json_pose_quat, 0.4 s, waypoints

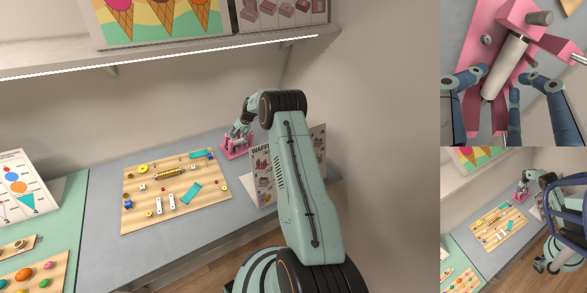R 660 -207 81, 27 9 -96, 96 10 27, 41, tips 0 -51 147, 15 8 146, -15 10 147. Base. Camera 42 177 754, 63 -28 -72, -40 -91 0
{"arm": {"position": [0.660, -0.207, 0.081], "rotation": [0.071, 0.661, 0.737, 0.122], "gripper": 0.041, "thumb": [0.000, -0.051, 0.147], "index": [0.015, 0.008, 0.146], "middle": [-0.015, 0.010, 0.147]}, "base": [0.000, 0.000, 0.000]}

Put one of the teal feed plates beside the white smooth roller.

{"arm": {"position": [0.660, -0.207, 0.170], "rotation": [0.069, 0.660, 0.738, 0.122], "thumb": [0.000, -0.050, 0.147], "index": [0.015, 0.008, 0.147], "middle": [-0.015, 0.009, 0.147]}}
